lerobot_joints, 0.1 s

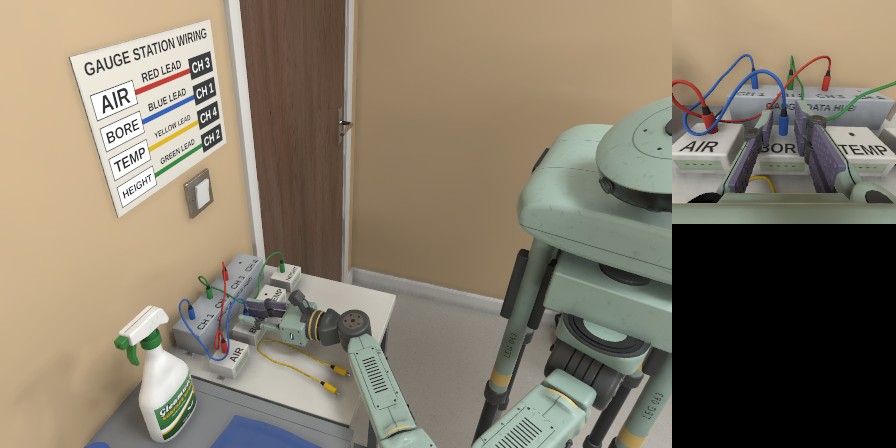R joints 13 84 91 118 -3 -55 95, 416 -645 62, 24 -96 -12, -97 -24 3, 28. Torso joints 606. Base. Camera 933 -78 780, -70 -46 -54, -55 83 0
{"j1.pos": 12.8, "j2.pos": 83.8, "j3.pos": 91.5, "j4.pos": 118.2, "j5.pos": -3.1, "j6.pos": -55.5, "j7.pos": 95.1, "grip.pos": 23, "t1.pos": 605.7, "forward.pos": 0.0, "left.pos": 0.0, "turn_left.pos": 0.0}

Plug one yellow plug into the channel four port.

{"j1.pos": 11.6, "j2.pos": 84.3, "j3.pos": 91.3, "j4.pos": 120.5, "j5.pos": -3.5, "j6.pos": -56.5, "j7.pos": 95.3, "grip.pos": 23, "t1.pos": 605.8, "forward.pos": -0.1, "left.pos": 0.0, "turn_left.pos": 0.0}
